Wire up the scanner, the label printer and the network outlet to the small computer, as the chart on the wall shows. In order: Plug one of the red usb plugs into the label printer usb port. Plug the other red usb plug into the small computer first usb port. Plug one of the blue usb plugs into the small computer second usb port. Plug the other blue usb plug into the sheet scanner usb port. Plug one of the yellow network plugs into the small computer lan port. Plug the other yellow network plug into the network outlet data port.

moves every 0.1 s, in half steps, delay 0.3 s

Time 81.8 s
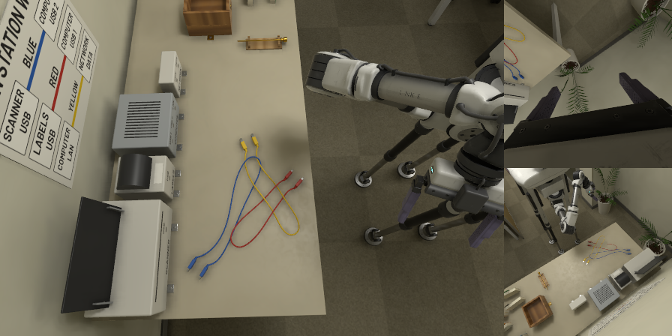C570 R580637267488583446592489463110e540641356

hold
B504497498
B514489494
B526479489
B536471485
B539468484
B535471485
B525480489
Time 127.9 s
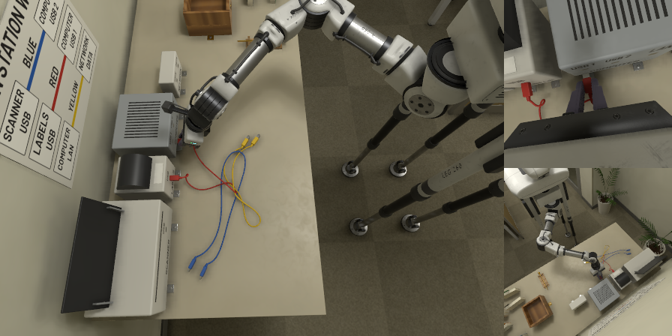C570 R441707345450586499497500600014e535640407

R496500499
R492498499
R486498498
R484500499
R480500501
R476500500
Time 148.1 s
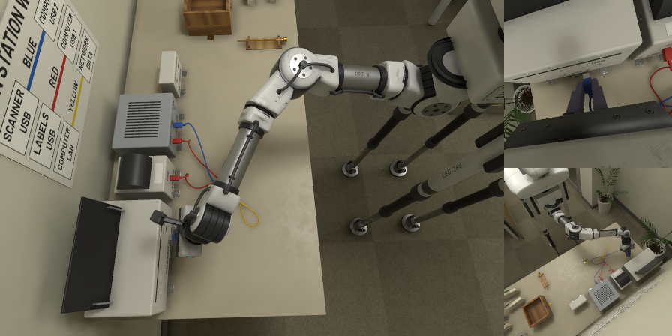C570 R447695271450587499498500600014e519634351

R499506504e500496500
R498516510e501500508
R495528517e498506512
R494536521
R492538523
R492536523
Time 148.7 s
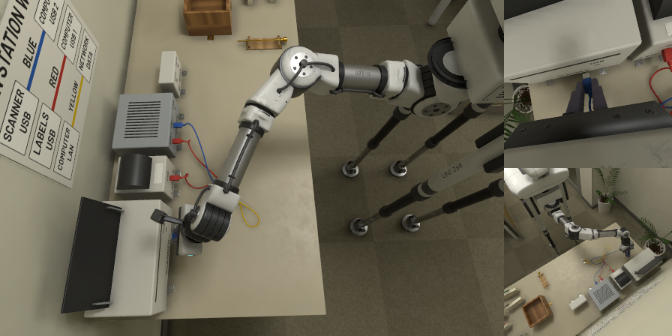C570 R447698273450587499497500600014e519634352

R490532521
R489524514
R488514508
R487506504
R490502500
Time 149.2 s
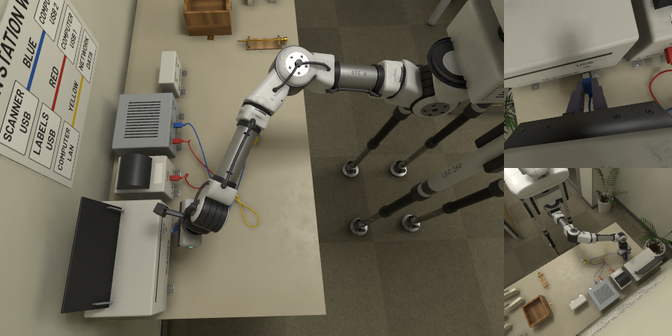C570 R444706278450587499497500600014e518639356

hold
hold
hold
R496500499
R492500499
R488500498
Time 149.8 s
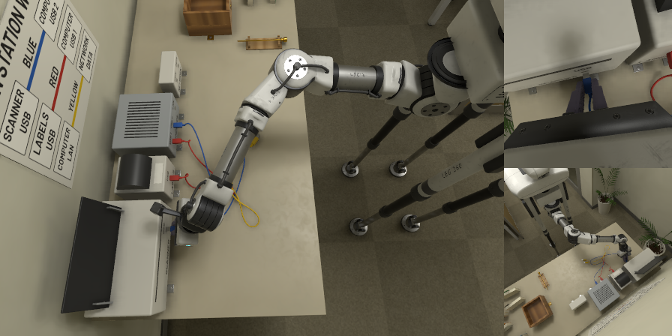C570 R442707278450587499497500600014e518640355

R484500499
R480498501
R476500500
R478500500
hold
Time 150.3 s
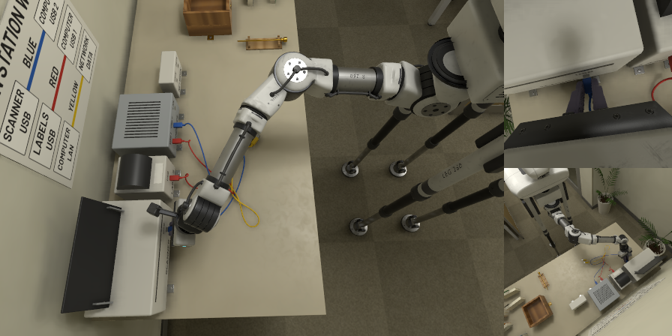C570 R440707278451587499497500600014e518641353

hold
R492500501e502492502
R496500501
R498500502
R500500500
hold
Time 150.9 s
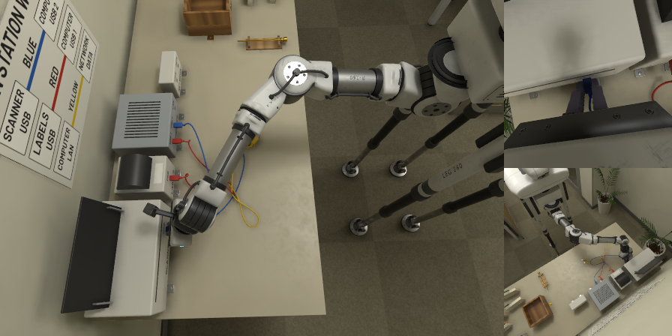C570 R439707278451587499497500600014e518641353

hold
R500498502500500500516
hold
hold
hold
R502496500
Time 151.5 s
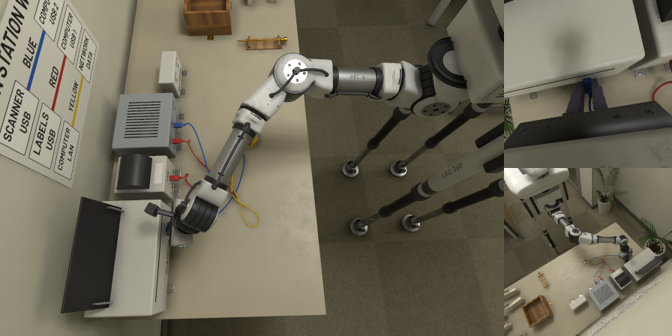C570 R439707278450587499497500600014e518641353

R506478499
R514454500500498500486
R527438511500492500500
R537436523498482500500e516452562
R542446538496460499500e520458595
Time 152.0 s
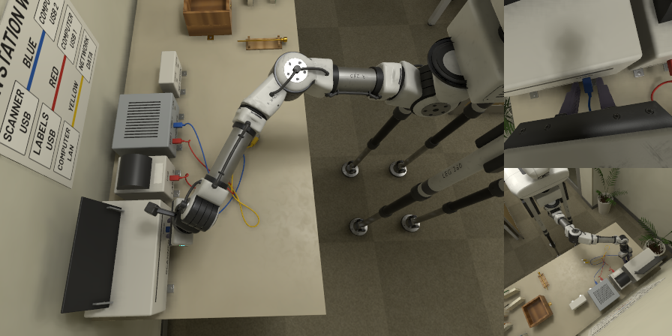C570 R440704278450587499497500600030e518638355

R547460545494440497500e524482620
R545476546492430497500e525508624
R544486542491426494500e526528612
R540490539493426495500e523542593
R538494539493426493500e518554574
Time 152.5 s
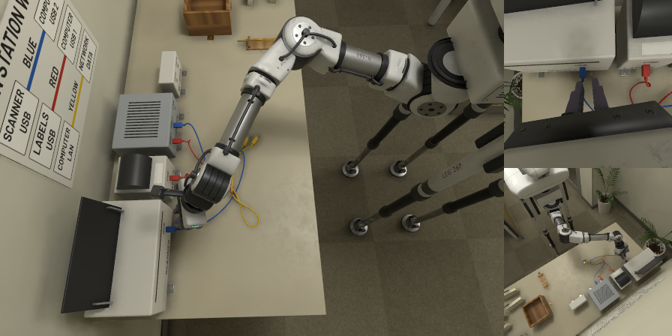C570 R450691286454587481466503594016e523631378

R536496537495426491500
R534498538495426491500
R534500536495426491500
R532502536495426491500e496544501
R533502534498426489500
